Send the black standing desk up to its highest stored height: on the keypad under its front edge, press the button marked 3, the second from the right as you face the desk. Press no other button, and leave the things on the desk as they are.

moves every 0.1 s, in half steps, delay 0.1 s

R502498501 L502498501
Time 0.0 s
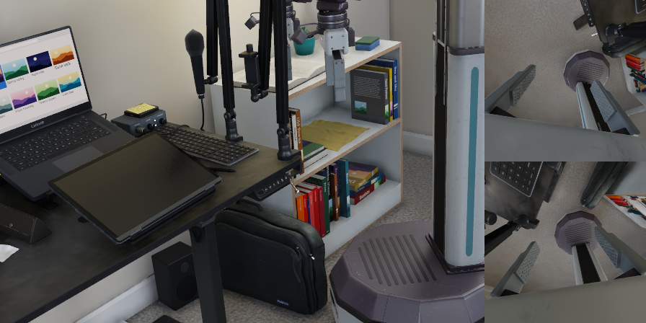C524 R517642700500600500495500600104e568596754 L542634631500600500495500600104e571539585

L499510504499506504500
L495528506498514509500
L491548511496524515500
L486562515495530519500
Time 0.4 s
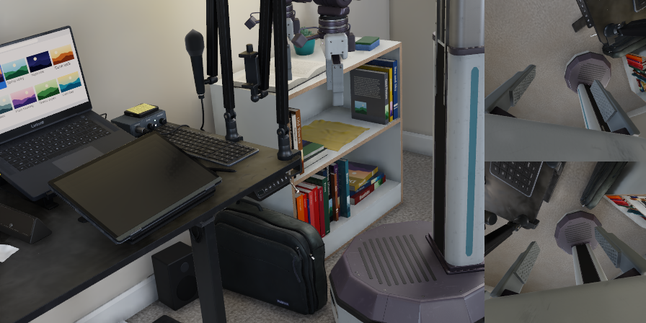C524 R517642700500600500495500600104e568596754 L541638631496600499501501600104e572540586

L484570518493534522500
L483570515493534522500
L482568517495536524500
L481568515493536525500
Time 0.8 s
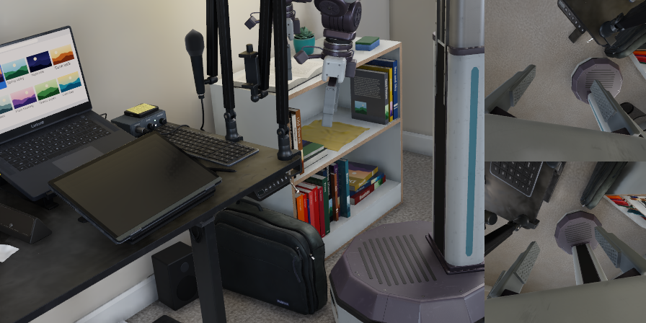C524 R517642700500600500495500600104e568596754 L537652634482598498524506597104e575548588

L480568520493536525500
L479568521495536524500
L476566522495536524500e507548528
L475566523493536525500e500550533
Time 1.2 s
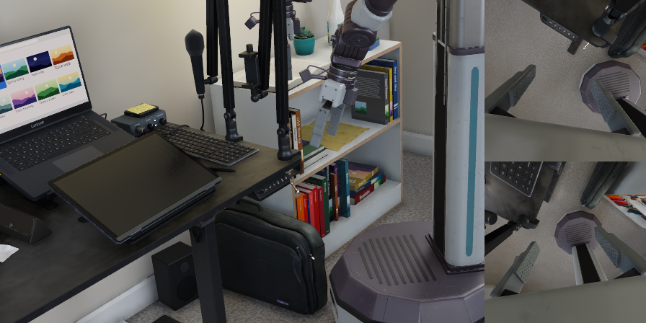C524 R517642700500600500495500600104e568596754 L533667638467594501545515588104e580556591

L473562525493534525500
L472556527495534524500
L476546525495528519500
L483532519497520513500
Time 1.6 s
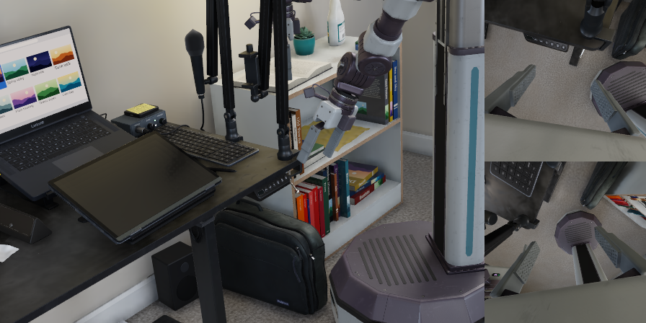C524 R517642700500600500495500600104e568596754 L527679642453588506562527574104e580567599

L490516513498512509500
L495506506
L499502504
hold
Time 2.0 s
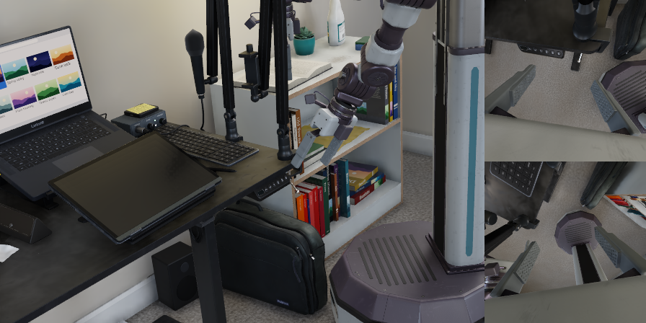C524 R517642700500600500495500600104e568596754 L525683644449586509565531569104e579571603

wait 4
L503496502
hold
hold
L502502504
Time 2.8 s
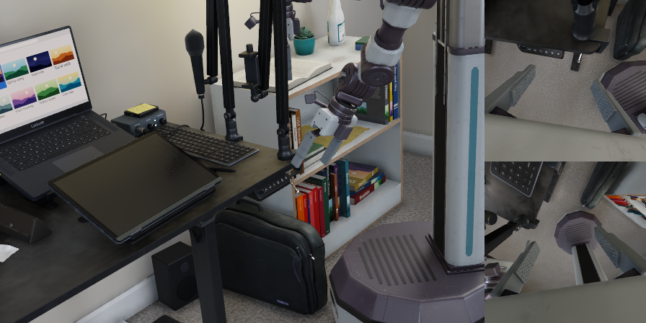C524 R517642700500600500495500600104e568596754 L525683645449586509565531569104e579571603

L496516509
L489532514
L481542518
L480544520
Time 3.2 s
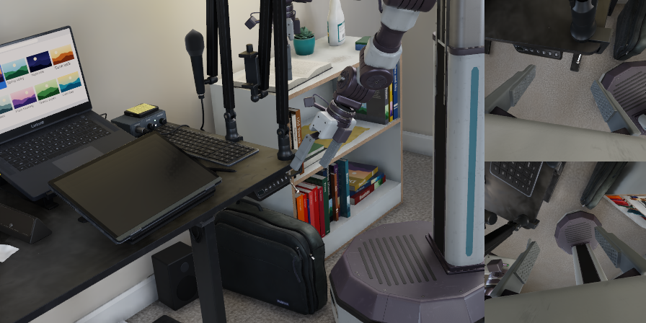C524 R517642700500600500495500600104e568596754 L524686646449586509565531569104e579574605

L480538520
L484528518
L486520515
L490514513
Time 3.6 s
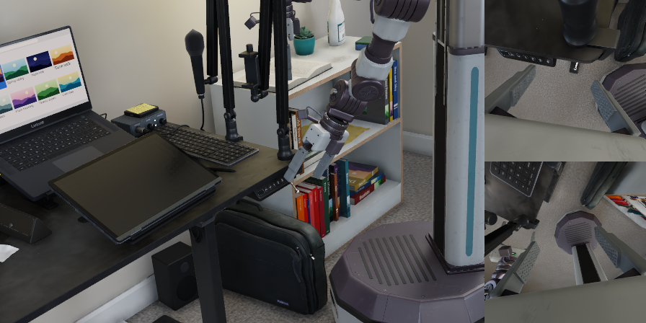C524 R517642700500600500495500600104e568596754 L520694649449586509565531569104e576580613

L494508508
L494504508
L498502503
L498502503
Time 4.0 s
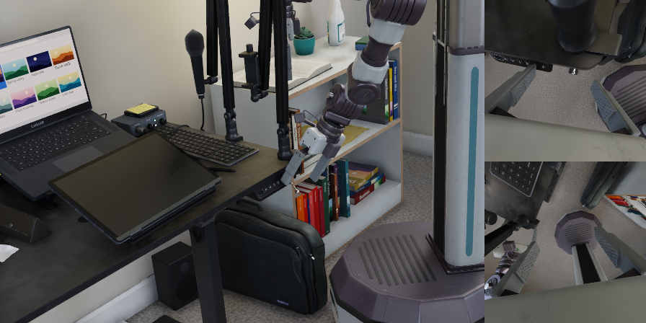C524 R517642700500600500495500600104e568596754 L518697651449586509565531569104e575582616

L503496500
R500500503 L510488493501500498500
L524476478
L541466463e516466452
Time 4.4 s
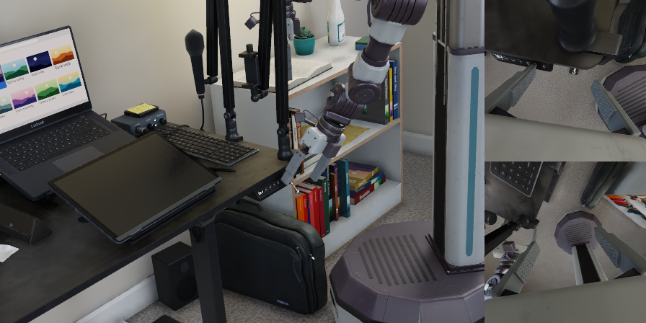C524 R517642700500600500495500600104e568596753 L519696651449586509565531569104e575581615

L560458451
L569458442
L574462436
L569466439
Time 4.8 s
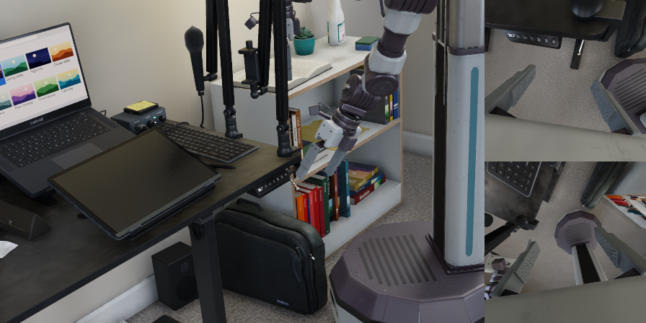C524 R517642700500600500495500600104e568596754 L529689641450586509565531569104e581573604

L555472451
L540480468
L521488483
hold
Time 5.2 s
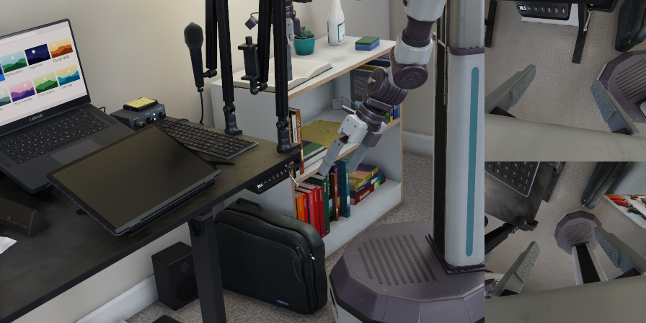C524 R517642700500600500495500600104e568596754 L540683631450586509565531569104e588566597

hold
hold
hold
hold
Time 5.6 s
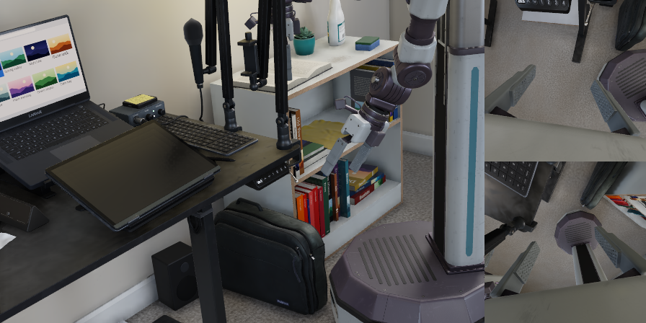C524 R517642700500600500495500600104e568596754 L541683630450586509565531569104e588565596

hold
hold
hold
hold
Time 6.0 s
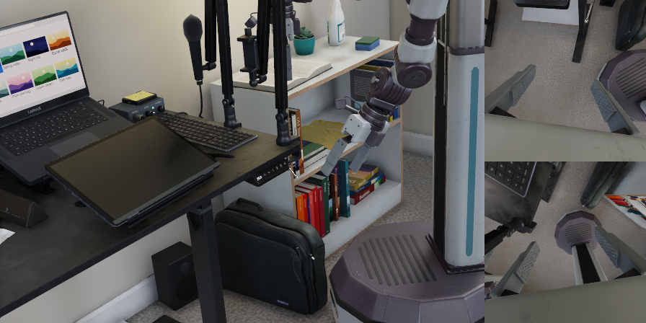C524 R517642700500600500495500600104e568596754 L541683630450586509565531569104e588565596

hold
hold
hold
hold
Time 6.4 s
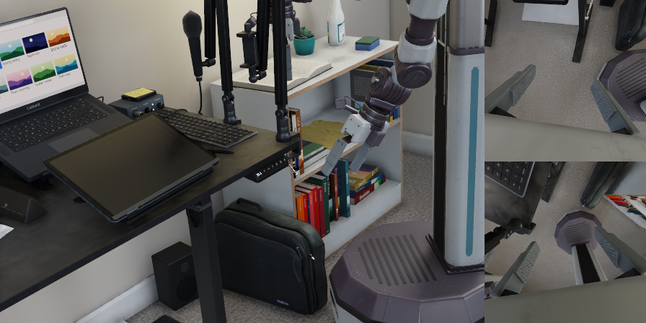C524 R517642700500600500495500600104e568596754 L541683630450586509565531569104e588565596

hold
hold
hold
hold
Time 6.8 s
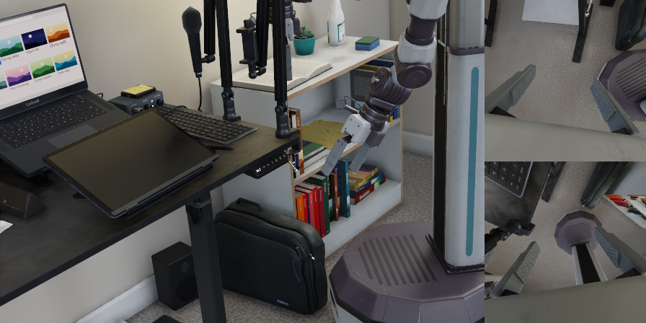C524 R517642700500600500495500600104e568596754 L541683630450586509565531569104e588565596

hold
hold
hold
hold
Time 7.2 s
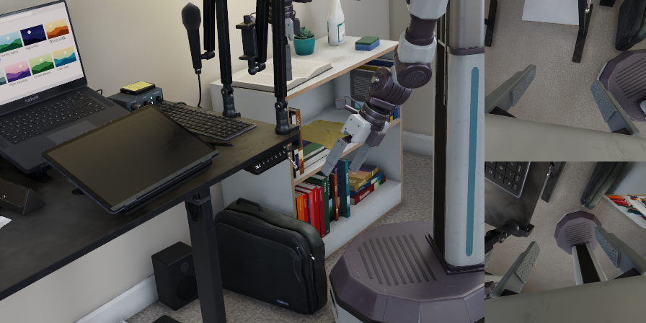C524 R517642700500600500495500600104e568596754 L541683630450586509565531569104e588565596

hold
hold
hold
hold
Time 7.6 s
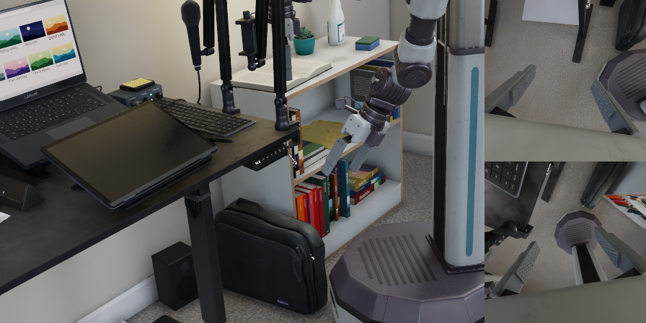C524 R517642700500600500495500600104e568596754 L541683630450586509565531569104e588565596

hold
hold
hold
hold
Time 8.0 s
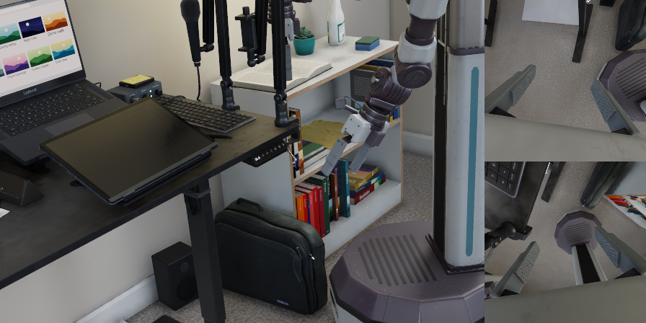C524 R517642700500600500495500600104e568596754 L541683630450586509565531569104e588565596

hold
hold
hold
hold
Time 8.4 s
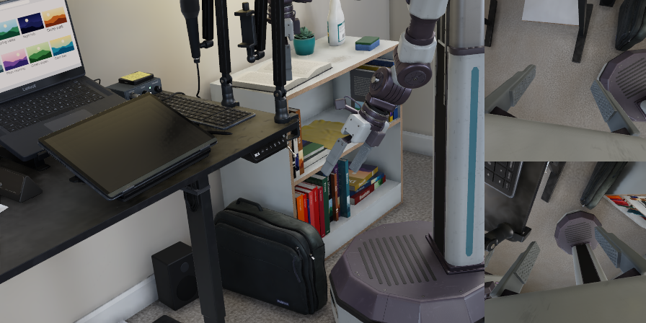C524 R517642700500600500495500600104e568596754 L541683630450586509565531569104e588565596

hold
hold
hold
hold
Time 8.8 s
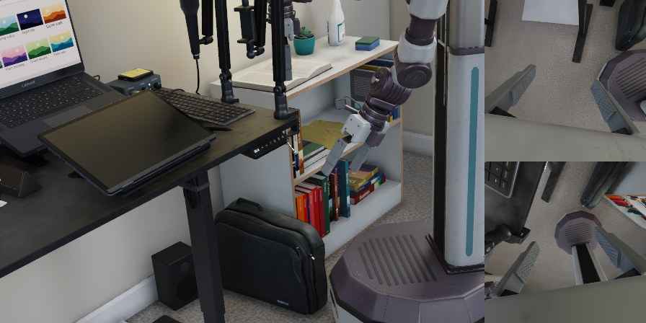C524 R517642700500600500495500600104e568596754 L541683630450586509565531569104e588565596

hold
hold
hold
hold
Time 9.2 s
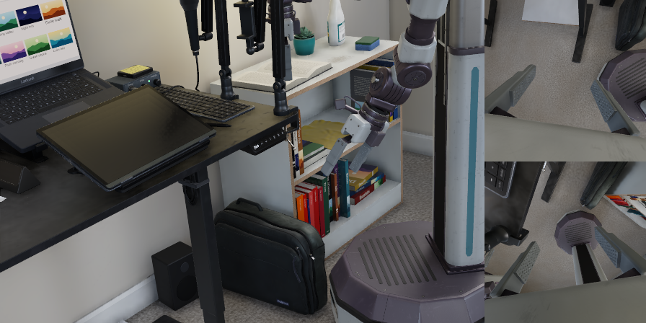C524 R517642700500600500495500600104e568596754 L541683630450586509565531569104e588565596

hold
hold
hold
hold
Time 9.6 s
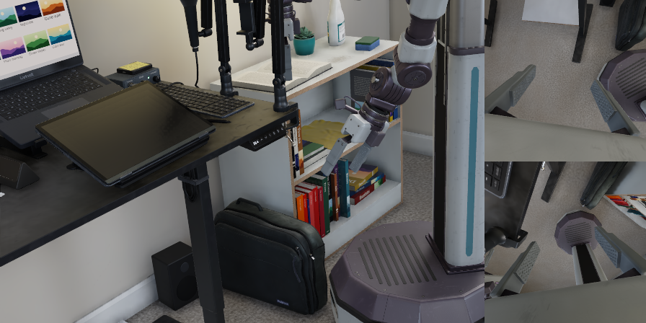C524 R517642700500600500495500600104e568596754 L541683630450586509565531569104e588565596

hold
hold
hold
hold
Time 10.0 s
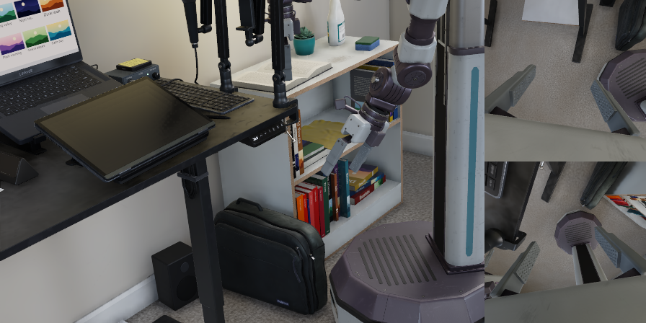C524 R517642700500600500495500600104e568596754 L541683630450586509565531569104e588565596

hold
hold
hold
hold
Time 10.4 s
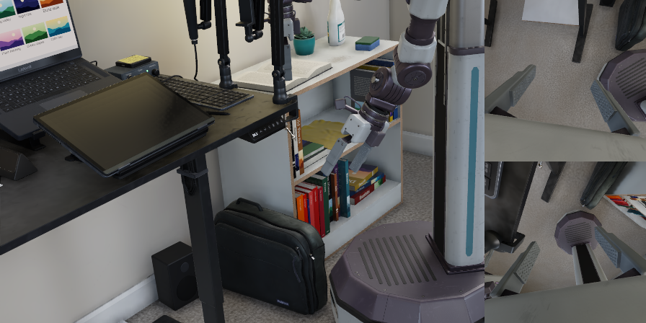C524 R517642700500600500495500600104e568596754 L541683630450586509565531569104e588565596

hold
hold
hold
hold
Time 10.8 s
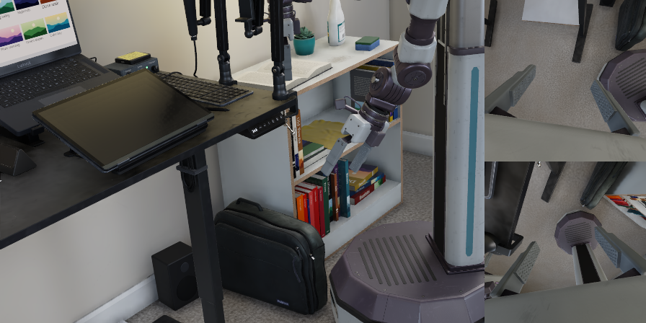C524 R517642700500600500495500600104e568596754 L541683630450586509565531569104e588565596

hold
hold
hold
hold
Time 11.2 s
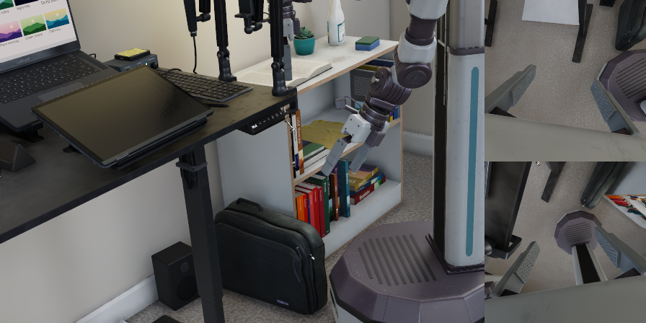C524 R517642700500600500495500600104e568596754 L541683630450586509565531569104e588565596

hold
hold
hold
hold
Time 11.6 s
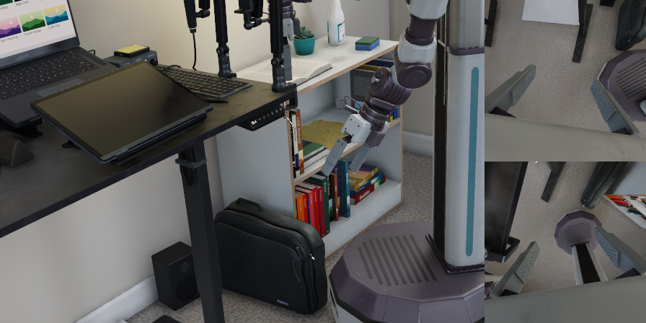C524 R517642700500600500495500600104e568596754 L541683630450586509565531569104e588565596

hold
hold
hold
hold
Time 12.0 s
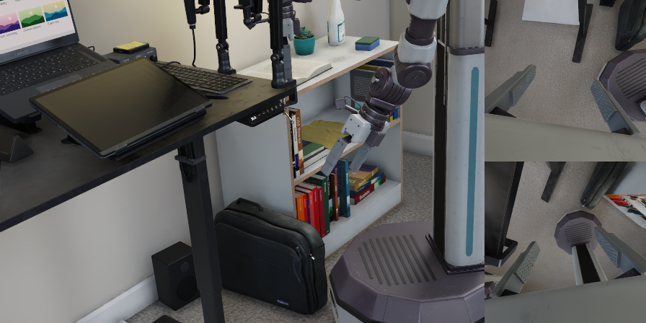C524 R517642700500600500495500600104e568596754 L541683630450586509565531569104e588565596

hold
hold
hold
hold
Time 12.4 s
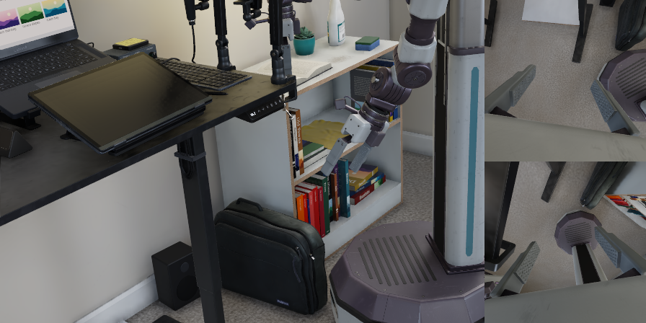C524 R517642700500600500495500600104e568596754 L541683630450586509565531569104e588565596

hold
hold
hold
hold
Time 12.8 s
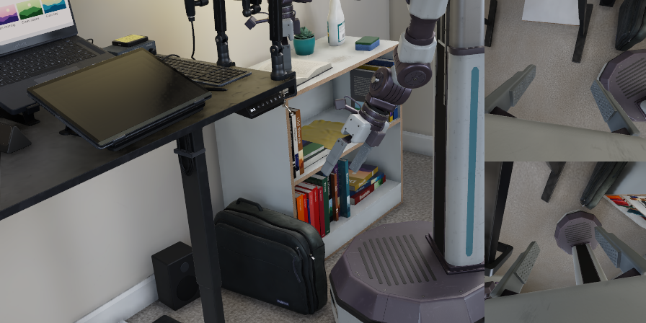C524 R517642700500600500495500600104e568596754 L541683630450586509565531569104e588565596

hold
hold
hold
hold
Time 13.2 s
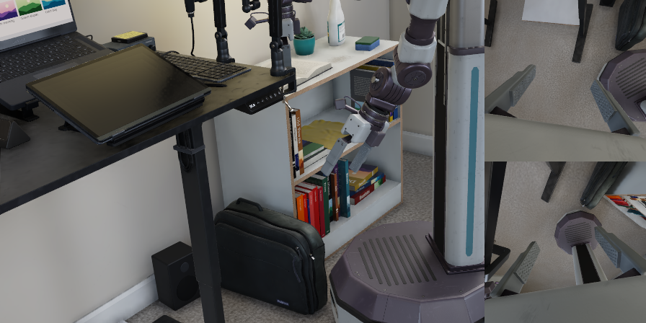C524 R517642700500600500495500600104e568596754 L541683630450586509565531569104e588565596

hold
hold
hold
hold
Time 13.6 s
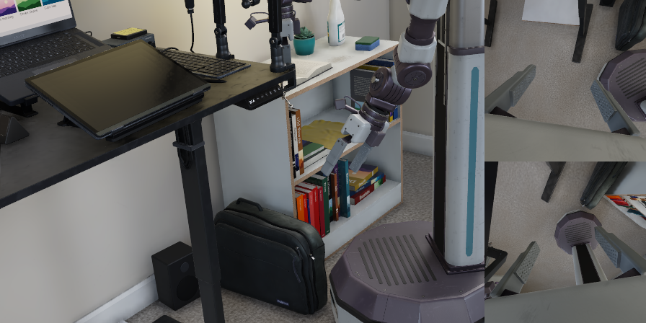C524 R517642700500600500495500600104e568596754 L541683630450586509565531569104e588565596

hold
hold
hold
hold
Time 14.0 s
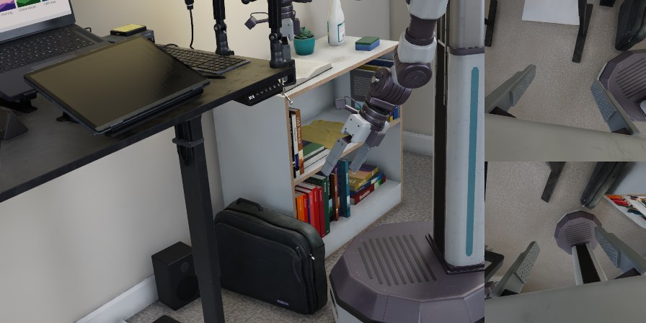C524 R517642700500600500495500600104e568596754 L541683630450586509565531569104e588565596

hold
hold
hold
hold
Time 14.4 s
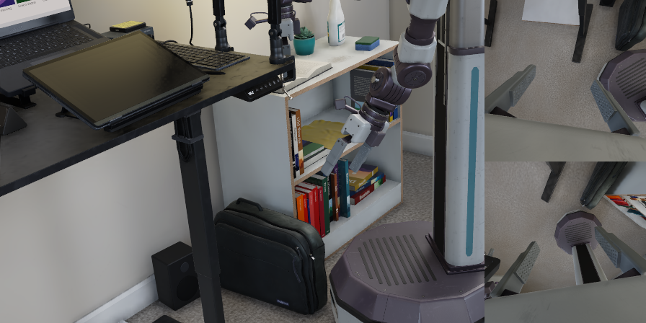C524 R517642700500600500495500600104e568596754 L541683630450586509565531569104e588565596

hold
hold
hold
hold
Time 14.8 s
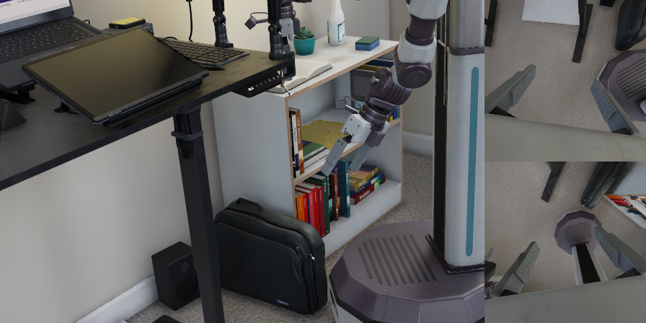C524 R517642700500600500495500600104e568596754 L541683630450586509565531569104e588565596

hold
hold
hold
hold
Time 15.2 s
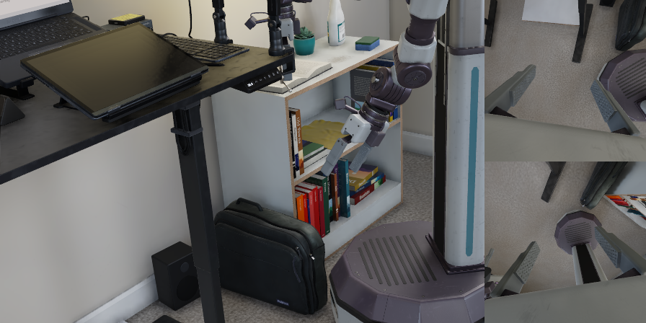C524 R517642700500600500495500600104e568596754 L541683630450586509565531569104e588565596

hold
hold
hold
hold
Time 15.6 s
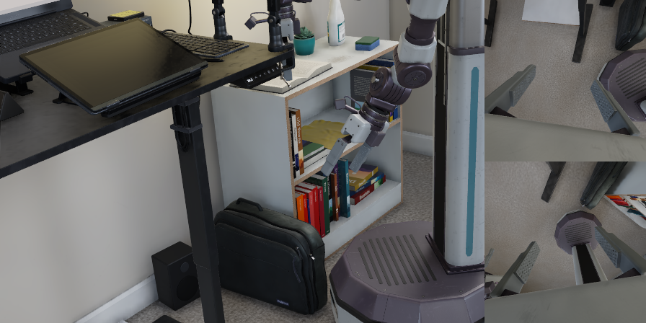C524 R517642700500600500495500600104e568596754 L541683630450586509565531569104e588565596

hold
hold
hold
hold
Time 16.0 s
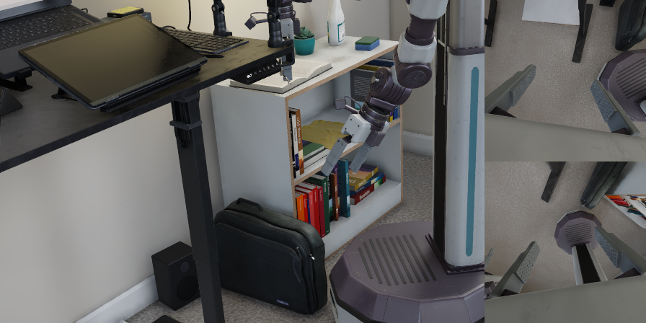C524 R517642700500600500495500600104e568596754 L541683630450586509565531569104e588565596

hold
hold
hold
hold
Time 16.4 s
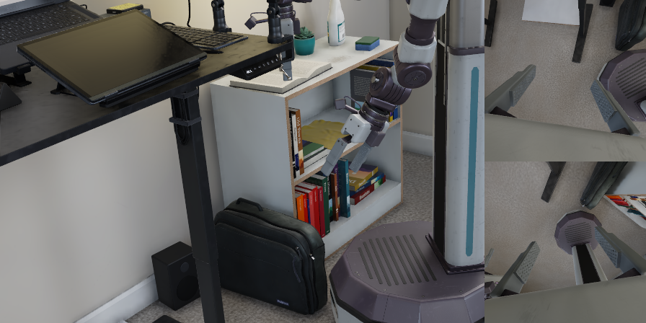C524 R517642700500600500495500600104e568596754 L541683630450586509565531569104e588565596

hold
hold
hold
hold
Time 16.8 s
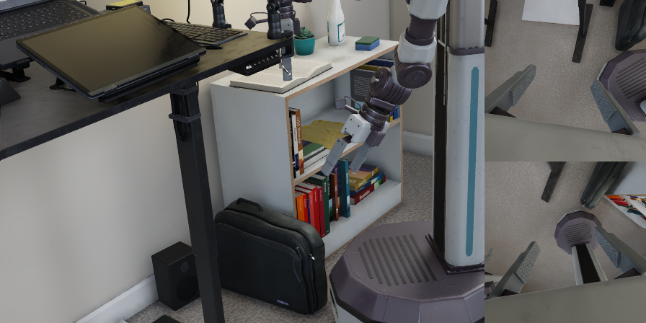C524 R517642700500600500495500600104e568596754 L541683630450586509565531569104e588565596

hold
hold
hold
hold
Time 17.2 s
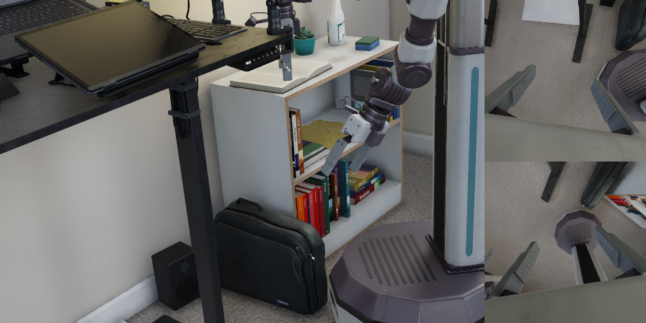C524 R517642700500600500495500600104e568596754 L541683630450586509565531569104e588565596

hold
hold
hold
hold
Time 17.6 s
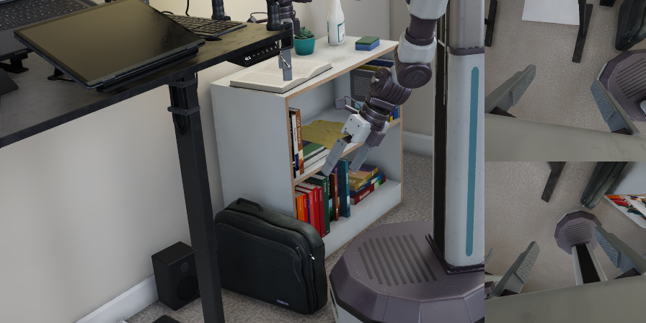C524 R517642700500600500495500600104e568596754 L541683630450586509565531569104e588565596

hold
hold
hold
hold
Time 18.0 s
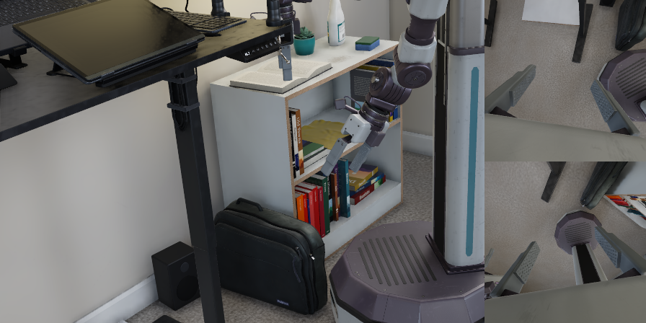C524 R517642700500600500495500600104e568596754 L541683630450586509565531569104e588565596

hold
hold
hold
hold
